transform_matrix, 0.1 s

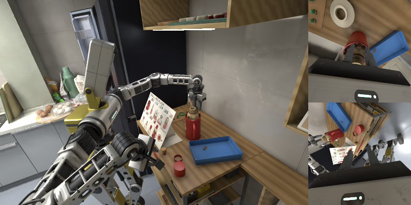R 344 -240 1167, 21 55 -81, -29 -76 -59, 42. L 581 332 1047, 0 0 -100, 72 -70 0, 31. Base. Camera 453 -672 1630, -16 88 -46, 99 11 -12
right matrix: 0.936 -0.287 0.205 0.344 -0.353 -0.757 0.550 -0.240 -0.003 -0.587 -0.810 1.167; gripper: 0.042
left matrix: 0.699 0.715 0.001 0.581 0.715 -0.699 -0.001 0.332 0.000 0.001 -1.000 1.047; gripper: 0.031
base: 0.000 0.000 0.000

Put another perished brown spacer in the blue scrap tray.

right matrix: 0.936 -0.287 0.205 0.343 -0.353 -0.757 0.550 -0.240 -0.002 -0.587 -0.810 1.167
left matrix: 0.699 0.715 0.002 0.581 0.715 -0.699 -0.001 0.332 0.001 0.002 -1.000 1.030
